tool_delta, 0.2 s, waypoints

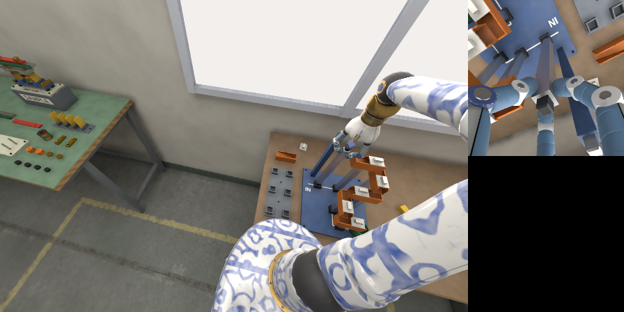R 389 527 385, 0 100 0, -27 0 96, 19, tips 0 -18 146, 14 8 145, -16 9 146. Base. Camera 813, 0 82 57, 100 0 0

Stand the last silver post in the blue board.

R500498501500500499485t500508497i494496497m510492495 B500500500
